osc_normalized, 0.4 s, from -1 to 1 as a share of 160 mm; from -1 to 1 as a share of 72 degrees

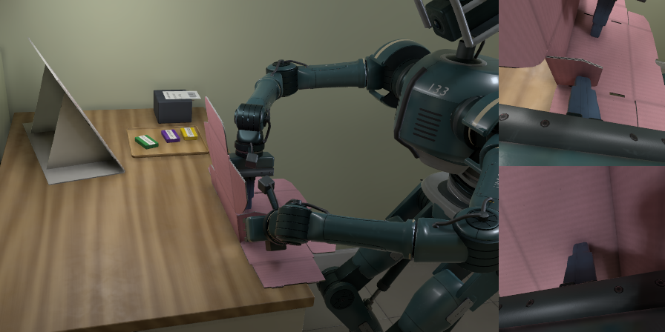R 503 -34 816, 2 15 -99, 100 2 2, 0. L 517 119 841, 2 -82 -57, -100 -2 0, 0. Base. Camera 838 1043 1464, -27 -86 -44, -96 26 7

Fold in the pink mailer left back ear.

[0.000, 0.000, 0.000, 0.000, 0.000, 0.000, 1.00, 0.025, -0.122, -0.004, 0.000, 0.000, 0.000, 1.00, 0.000, 0.000, 0.000]
